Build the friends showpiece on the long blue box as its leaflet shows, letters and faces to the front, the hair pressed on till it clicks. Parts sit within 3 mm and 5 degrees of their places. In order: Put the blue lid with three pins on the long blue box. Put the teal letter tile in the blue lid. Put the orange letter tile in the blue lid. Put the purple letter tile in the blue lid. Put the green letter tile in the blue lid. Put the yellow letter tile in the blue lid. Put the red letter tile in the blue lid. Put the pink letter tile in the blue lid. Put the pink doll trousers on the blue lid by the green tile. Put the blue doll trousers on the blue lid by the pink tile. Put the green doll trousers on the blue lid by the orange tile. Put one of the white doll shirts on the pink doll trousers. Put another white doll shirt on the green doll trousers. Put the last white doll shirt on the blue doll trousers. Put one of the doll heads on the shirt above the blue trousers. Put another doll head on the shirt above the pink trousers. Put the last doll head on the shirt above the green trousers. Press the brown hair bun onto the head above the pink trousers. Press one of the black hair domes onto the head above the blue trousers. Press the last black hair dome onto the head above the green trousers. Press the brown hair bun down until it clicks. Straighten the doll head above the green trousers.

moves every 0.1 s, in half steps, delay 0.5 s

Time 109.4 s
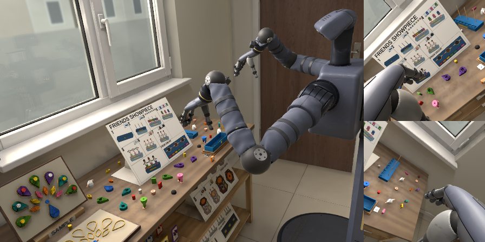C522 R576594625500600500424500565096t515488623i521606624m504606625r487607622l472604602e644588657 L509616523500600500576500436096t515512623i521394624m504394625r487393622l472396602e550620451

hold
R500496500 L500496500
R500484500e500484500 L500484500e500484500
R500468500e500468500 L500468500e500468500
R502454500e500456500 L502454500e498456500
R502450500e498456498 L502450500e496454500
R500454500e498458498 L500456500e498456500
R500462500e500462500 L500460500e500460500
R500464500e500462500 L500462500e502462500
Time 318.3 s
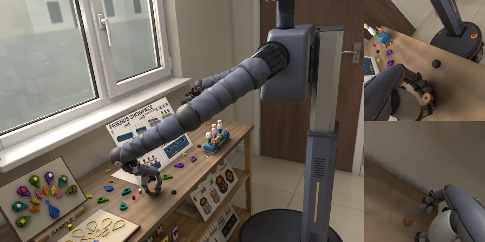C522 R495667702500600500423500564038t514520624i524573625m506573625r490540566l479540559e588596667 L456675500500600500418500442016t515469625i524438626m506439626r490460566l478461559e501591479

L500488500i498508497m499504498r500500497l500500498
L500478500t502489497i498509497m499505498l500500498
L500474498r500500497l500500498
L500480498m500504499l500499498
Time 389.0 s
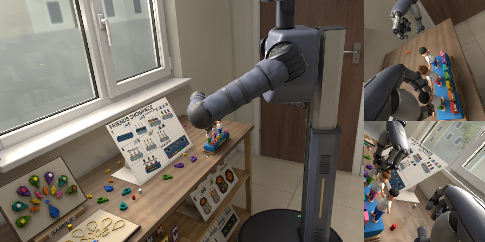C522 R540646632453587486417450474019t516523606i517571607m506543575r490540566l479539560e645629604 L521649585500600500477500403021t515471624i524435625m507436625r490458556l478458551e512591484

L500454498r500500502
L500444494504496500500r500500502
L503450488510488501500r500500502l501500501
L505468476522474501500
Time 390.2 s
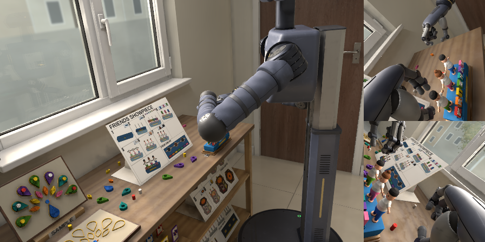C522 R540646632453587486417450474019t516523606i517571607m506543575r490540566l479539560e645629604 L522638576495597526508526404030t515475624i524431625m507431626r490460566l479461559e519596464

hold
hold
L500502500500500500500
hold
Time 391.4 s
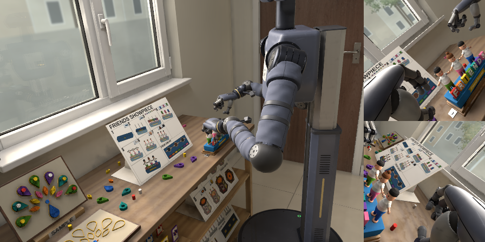C522 R540646632453587486417450474019t516523606i517571607m506543575r490540566l479539560e645629604 L524646560477587544540550423030t515476624i524431625m507431626r490460566l479461559e555613441

hold
hold
hold
hold
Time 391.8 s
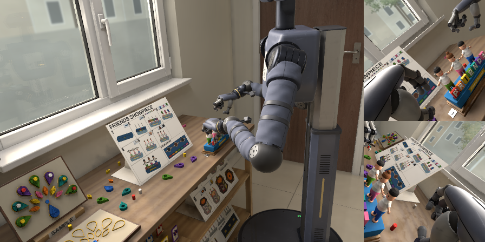C522 R540646632453587486417450474019t516523606i517571607m506543575r490540566l479539560e645629604 L524646560477587544540550423030t515476624i524431625m507431626r490460566l479461559e555613441

hold
hold
hold
hold
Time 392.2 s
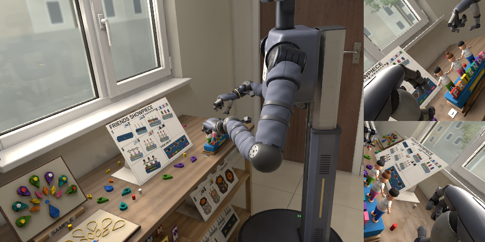C522 R540646632453587486417450474019t516523606i517571607m506543575r490540566l479539560e645629604 L523646560477587544540550423030t515476624i524431625m507431626r490460566l479461559e555613441

done
